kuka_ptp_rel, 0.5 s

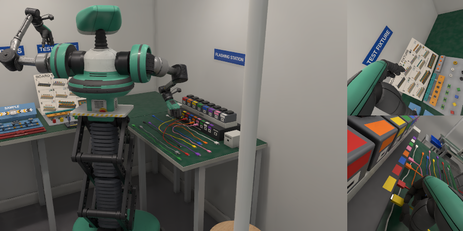R joints 71 36 -102 65 -103 103 -2, 436 -341 27, -2 -12 -99, -80 -60 9, 0, tips 17 40 106, 19 54 108, 7 44 70, -10 41 62, -21 40 56. L joints -5 86 53 104 90 -99 11, 370 468 510, 0 0 -100, -100 0 0, 96, tips 15 12 123, 21 -106 124, 4 -106 125, -13 -107 122, -28 -104 102. Torso joints 343. Base. Camera -1636 -569 763, 94 12 -32, 12 -99 0

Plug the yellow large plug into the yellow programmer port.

R: PTP_REL {A1 0.08, A2 0.84, A3 0.09, A4 2.41, A5 0.14, A6 0.43, A7 1.59}
R: GRIP(0.2)
R: SET_thumb({thumb_x 0.8, thumb_y 3.4, thumb_z -1.9})
R: SET_index({index_x 1.1, index_y -2.9, index_z -1.1})
R: SET_middle({middle_x 0.1, middle_y -0.2, middle_z -1.0})
R: SET_little({little_x -0.4, little_y -0.1, little_z -1.1})
L: PTP_REL {A1 0.10, A2 -0.27, A3 0.14, A4 0.01, A5 -0.11, A6 -0.21, A7 -0.17}
